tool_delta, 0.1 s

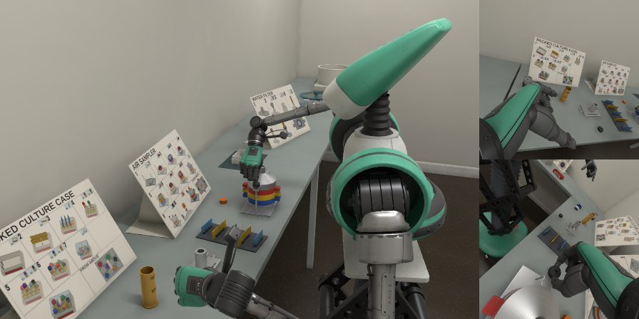R 52 695 1539, -1 100 1, -28 0 -96, 9, tips 14 30 123, 20 64 124, 6 43 71, -10 40 63, -21 39 57. L -84 587 810, 15 57 81, 98 1 -18, 68, tips 15 9 124, 15 -103 125, 6 -44 74, -10 -40 66, -21 -39 60. Base. Camera 828, 0 36 93, 100 1 0

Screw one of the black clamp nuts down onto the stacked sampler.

R503500501500501529491t506537482i502465481m500500497r500500497l501501498 L501501500500500500499t500500500i500500500m500500500r500500500l500500500 B500500500
